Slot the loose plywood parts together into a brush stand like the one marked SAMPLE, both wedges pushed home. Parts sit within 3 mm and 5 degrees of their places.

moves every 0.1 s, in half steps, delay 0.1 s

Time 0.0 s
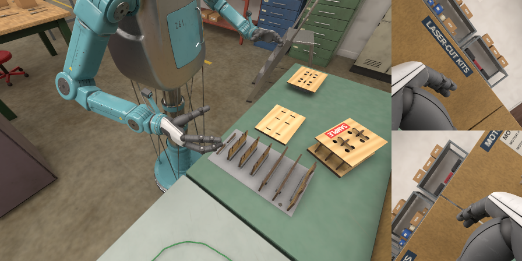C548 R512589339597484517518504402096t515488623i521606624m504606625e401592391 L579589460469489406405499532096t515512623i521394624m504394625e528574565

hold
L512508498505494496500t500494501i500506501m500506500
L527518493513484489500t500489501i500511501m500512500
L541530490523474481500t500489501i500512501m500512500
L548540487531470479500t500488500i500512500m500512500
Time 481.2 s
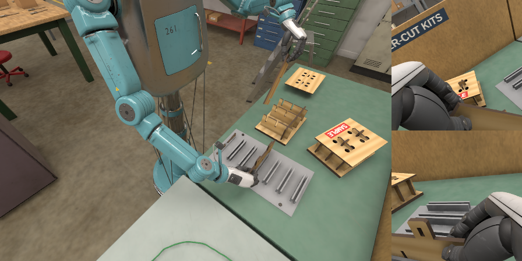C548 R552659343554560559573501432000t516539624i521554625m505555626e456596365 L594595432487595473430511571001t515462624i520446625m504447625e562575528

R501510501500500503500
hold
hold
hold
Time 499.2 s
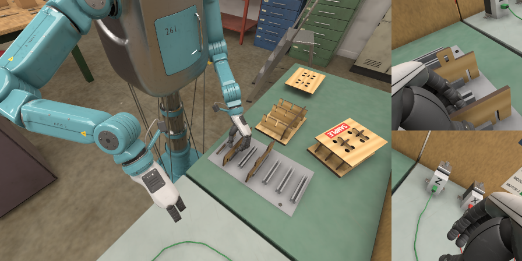C548 R488617299512599508556500417022t515528624i521565626m504566625e399562338 L541660373473592471426500567016t516469625i521438626m504438625e528606475

Lt500495500i500504500m500503500
Lt500493500i500506500m500505500
Lt500493500i500507500m500505500
Lt499494500i500507500m500505500
Lt499494500i500507500m500505500
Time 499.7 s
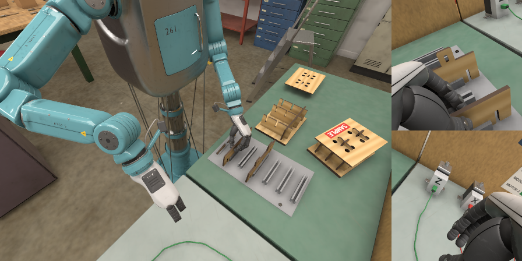C548 R488617299512599508556500417022t515528624i521565626m504566625e399562338 L541660373473592471426500567005t516463625i521443626m504442625e528606475

Lt500499499i500502499m500505500
Lt500494498i500505498m500501499
Lt501489496i499507497m500501498
Lt501485495i499509497m500502498
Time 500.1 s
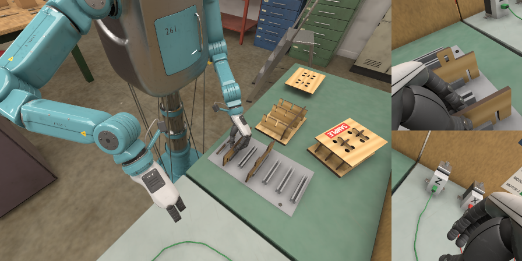C548 R488617299512599508556500417022t515528624i521565626m504566625e399562338 L541660373473592471426500567003t515463625i522446626m504445626e528606475

hold
Lt501488496
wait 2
L500488500
L500472500
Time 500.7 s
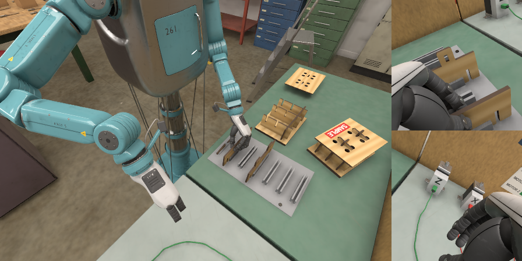C548 R488617299512599508556500417022t515528624i521565626m504566625e399562338 L541660373473592471426500567002t515462625i521445626m504444625e528606475

L500444500
L500416500e517496504
L500390500e543488500
L504380502e568480496
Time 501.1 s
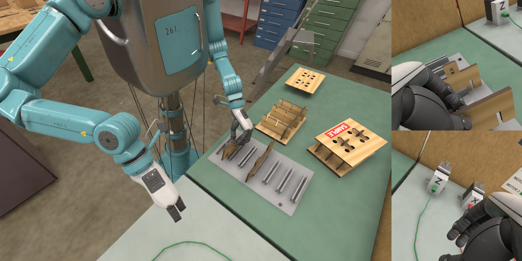C548 R488617299512599508556500417022t515528624i521565626m504566625e399562338 L541649373474592471426500567002t515462625i521446626m504444625e529605476

L525396510497504497500e573476504
L551422521493510493500e558482520
L583458536489516491500e556482552
L606484553486518491500
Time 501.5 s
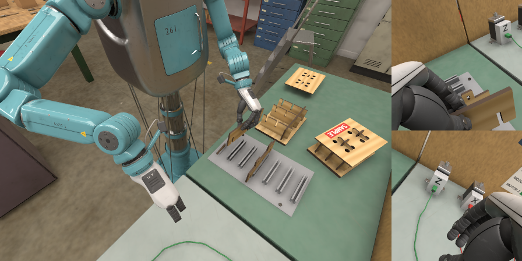C548 R488617299512599508556500417022t515528624i521565626m504566625e399562338 L547628375475592470428504569002t515462625i521446626m504444625e542601478

L615496566489516491500
L612500575492510494500
L601500584499504499500
L592500595503500503500
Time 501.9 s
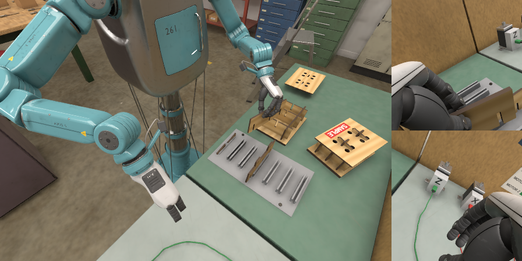C548 R488617299512599508556500417022t515528624i521565626m504566625e399562338 L569626388478591465436514576002t515462625i521446626m504444625e556595495

L583500603508494506500
L576502607511488509500
L560512601515486511500
L547524589515486511500
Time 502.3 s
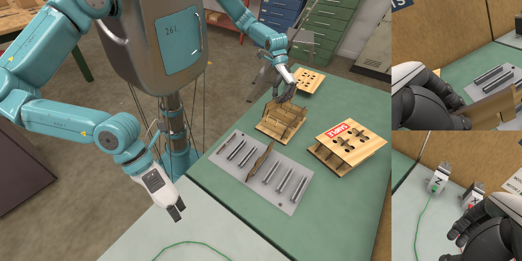C548 R488617299512599508556500417022t515528624i521565626m504566625e399562338 L585626406476592468434509575002t515462625i521446626m504444625e563584513

L527546554
L512560519
L501552501
L499532499
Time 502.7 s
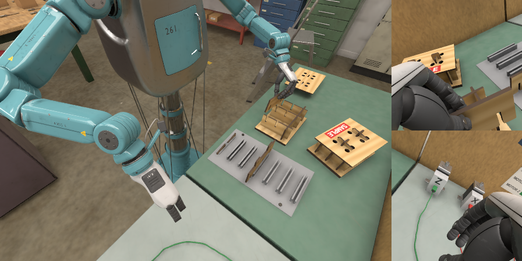C548 R488617299512599508556500417022t515528624i521565626m504566625e399562338 L594635422472592473429499570002t515462625i521446626m504444625e563581519

hold
L500504500
L500500500
hold
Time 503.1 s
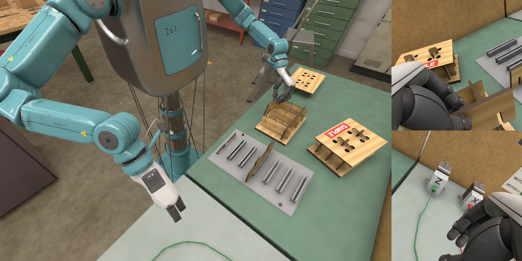C548 R488617299512599508556500417022t515528624i521565626m504566625e399562338 L594639422473592473429500570002t515462625i521446626m504444625e562583518

hold
L499502499500494497500t503488496m500504498
L499504499502490493500
L497508500503488492500e487512501
L499510501501488492500
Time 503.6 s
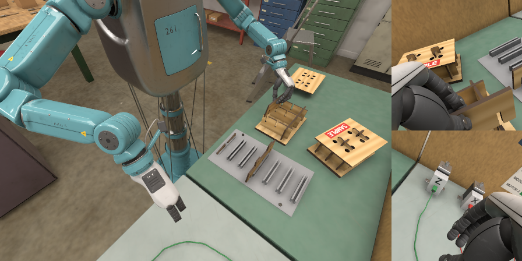C548 R488617299512599508556500417022t515528624i521565626m504566625e399562338 L593639422476593472426501567002t515462625i521446626m504444625e560584518

L497512500500492494500
L500510500
L501510501
L500512500
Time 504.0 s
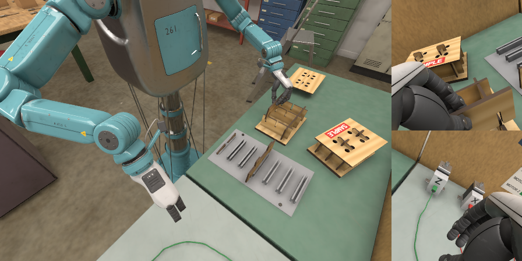C548 R488617299512599508556500417022t515528624i521565626m504566625e399562338 L593641422481594472422503563001t515462625i521446626m504444625e558586518

L500512500
L500512500
L500512500
L500512500
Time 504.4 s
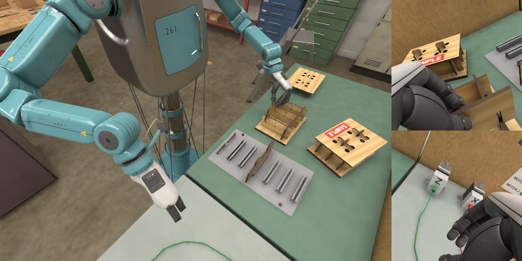C548 R488617299512599508556500417022t515528624i521565626m504566625e399562338 L593644422481594472422503563002t515462625i521446626m504444625e557587518

L500510500
L500510500
L500512500
L500512500
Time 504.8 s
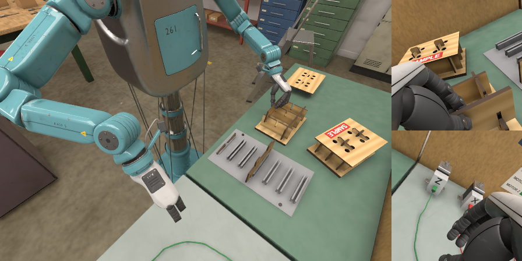C548 R488617299512599508556500417022t515528624i521565626m504566625e399562338 L593646422481594472422503563002t515462625i521446626m504444625e557588517

L500512500
L500512500
L500510500
L500510500
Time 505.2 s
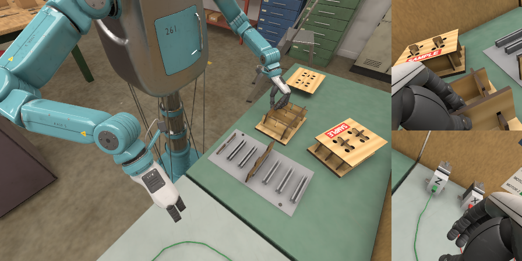C548 R488617299512599508556500417022t515528624i521565626m504566625e399562338 L593649422481594472422503563002t515462625i521446626m504444625e556588516

L500510500
L500512500
hold
hold
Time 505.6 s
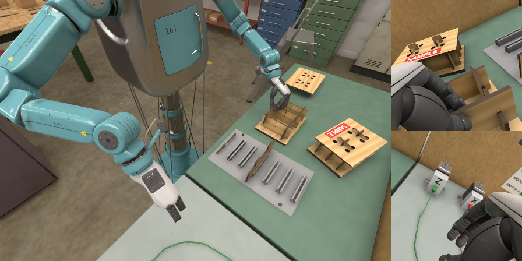C548 R488617299512599508556500417022t515528624i521565626m504566625e399562338 L594651422481594471422504563001t515462625i521446626m504444625e556589516

hold
L499500499501500499500
L499494499503500497500
L497490497503500497500
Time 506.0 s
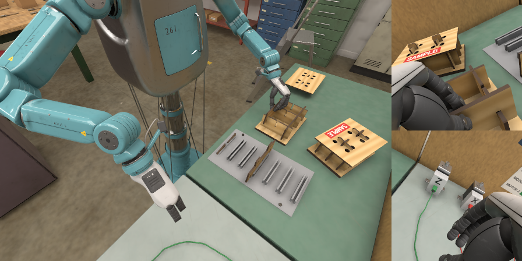C548 R488617299512599508556500417022t515528624i521565626m504566625e399562338 L594651422482594472422504563001t516462625i521446626m504444625e556589516

L499490499503498497500
L499494499
hold
hold
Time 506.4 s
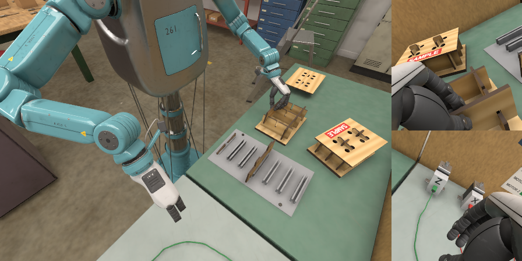C548 R488617299512599508556500417022t515528624i521565626m504566625e399562338 L593649421483595474422504562002t515462625i521446626m504444625e555589515

L499500499501502499500t501488496
L499500499502502496500
L499500499503500495500
L496500498503500495500
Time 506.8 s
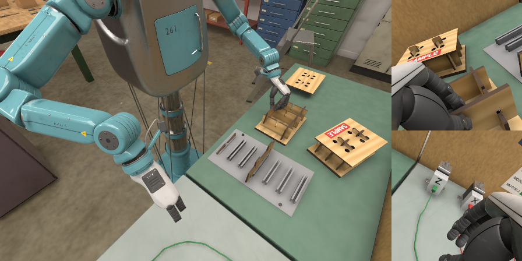C548 R488617299512599508556500417022t515528624i521565626m504566625e399562338 L593649421485596475423505563002t515462625i521446626m504444625e555590515

L496500498503500495500
L499502499
hold
L501502501
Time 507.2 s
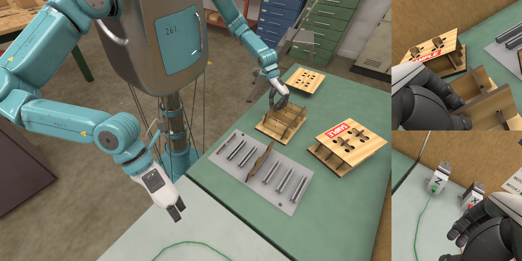C548 R488617299512599508556500417022t515528624i521565626m504566625e399562338 L593650421488596476423506563002t515462625i521446626m504444625e554591515

hold
L501502501
L500502500500502500500
L500504500
L500504500
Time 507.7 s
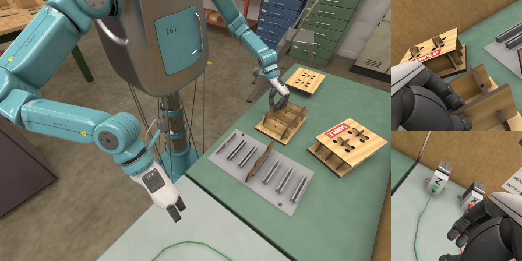C548 R488617299512599508556500417022t515528624i521565626m504566625e399562338 L593650421487596476423506564002t515462625i521446626m504444625e554591515

hold
L499502499
L500502500
L500502500500498500500
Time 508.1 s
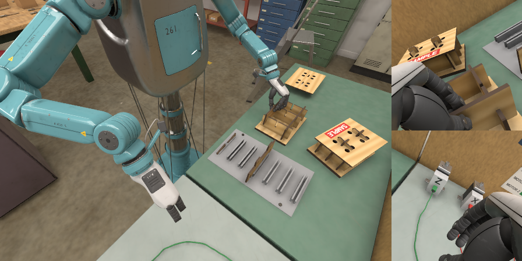C548 R488617299512599508556500417022t515528624i521565626m504566625e399562338 L593651421487596476423506564002t515462625i521446626m504444625e554591515

L501502501
L500504500500500500500
L500508500
hold
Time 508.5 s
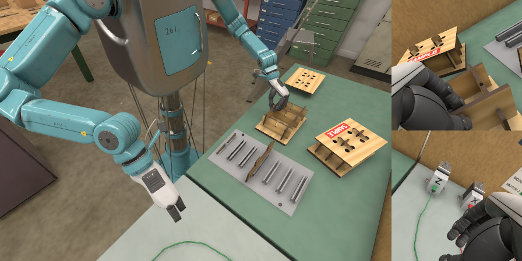C548 R488617299512599508556500417022t515528624i521565626m504566625e399562338 L593652421487596476423506563002t515462625i521446626m504444625e554591514

L500502500
hold
hold
L500508500
L500518500
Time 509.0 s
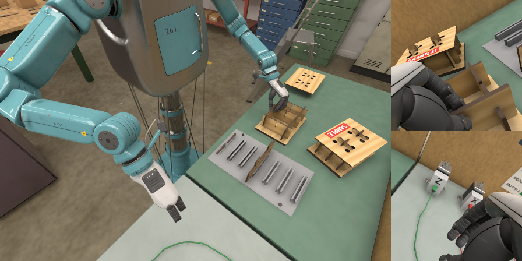C548 R488617299512599508556500417022t515528624i521565626m504566625e399562338 L593653421487596476423506563002t515462625i521446626m504444625e554591514

L500524500
L500526500
L500522500
L500514500t500491498i499506498
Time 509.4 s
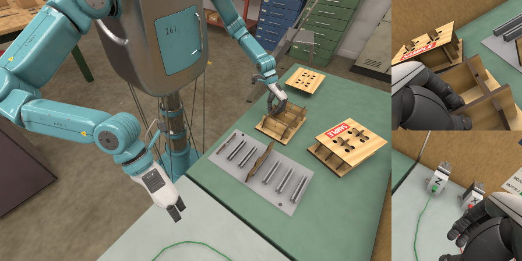C548 R488617299512599508556500417022t515528624i521565626m504566625e399562338 L593657421487596476423506563002t515462625i521446626m504444625e553593513

L500506500t500497499i500502499m500501499
Lt500501500i500499500m500499500
Li500499500m500498500
Lt500502500i500498500m500498500
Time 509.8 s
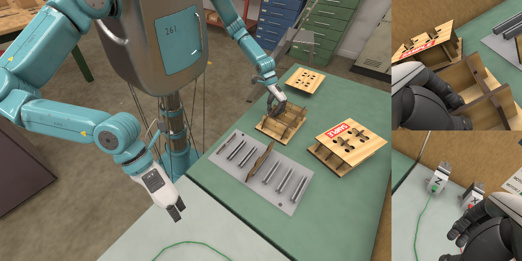C548 R488617299512599508556500417022t515528624i521565626m504566625e399562338 L593659421488596476423506563004t515463625i522445626m504443625e552593512

Lt500502500i500498500m500497500
Lt500505499i500493499m500495500
Lt500506499i500493499m500495500
Lt500504499m500497500
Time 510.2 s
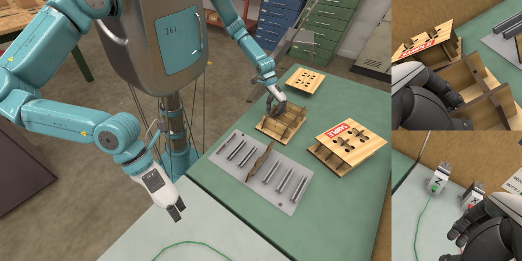C548 R488617299512599508556500417022t515528624i521565626m504566625e399562338 L593659421487596476423506563012t515466625i521441626m504439625e552593512

Lt500502500
hold
hold
L503486503i500501500
L502468506
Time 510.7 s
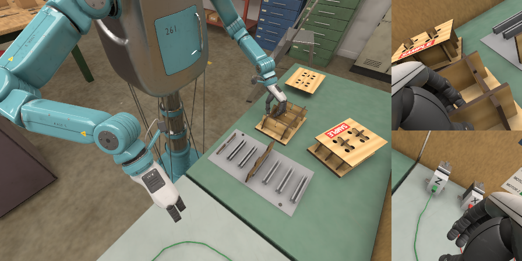C548 R488617299512599508556500417022t515528624i521565626m504566625e399562338 L593659421487596476423506563018t515470624i521437625m504437625e552593512

L502436506
L503408503
L497400487500502503500
L490412461500502506500
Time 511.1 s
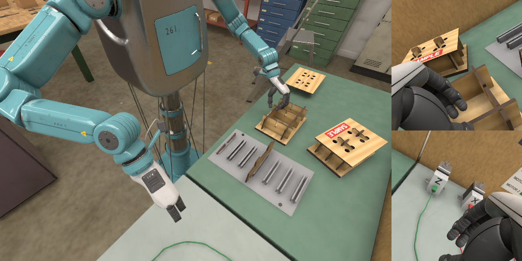C548 R488617299512599508556500417022t515528624i521565626m504566625e399562338 L594646422488596476423506563017t515470624i521438625m504437625e555589516

L476448422499504508500
L467482390496506511500e513524406
L461500374496506511500e504526390
L458500374495504510500
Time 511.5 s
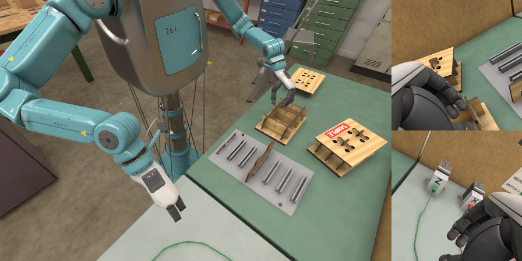C548 R488617299512599508556500417022t515528624i521565626m504566625e399562338 L589634408482595476424502565017t515470624i521438625m504437625e559590506

L451500378495504510500
L445500381495502507500
L439500383494500505500
L437502387494500505500
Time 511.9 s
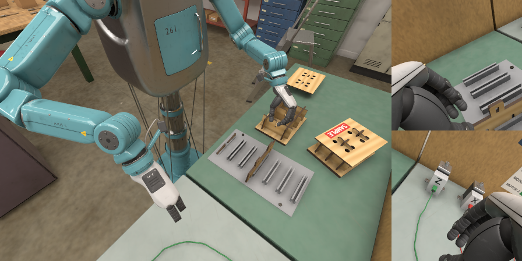C548 R488617299512599508556500417022t515528624i521565626m504566625e399562338 L579635381474593474426499567017t515470624i521438625m504437625e556594482

L441510400493500504500
L450522416
L470548451496498501500
L490568482
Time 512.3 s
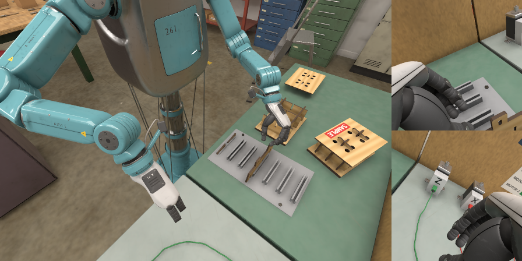C548 R488617299512599508556500417022t515528624i521565626m504566625e399562338 L566637360471591470426499568017t515470624i521438625m504437625e548594463

L500564503
L501540504
L501520501
hold
